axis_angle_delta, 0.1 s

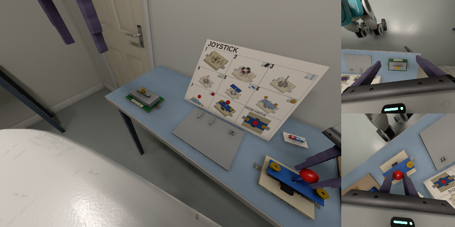R 383 -259 99, 0 0 -100, 80 59 0, 34. L 355 415 330, 0 0 -100, 0 100 0, 128. Base. Camera 140 35 445, 59 30 -75, 45 -89 0

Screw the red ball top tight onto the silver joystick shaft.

right position: 0.0 0.0 0.0; rotation: 0.00 0.00 -1.00 25.0; gripper: 3.3
left position: 0.0 0.0 0.0
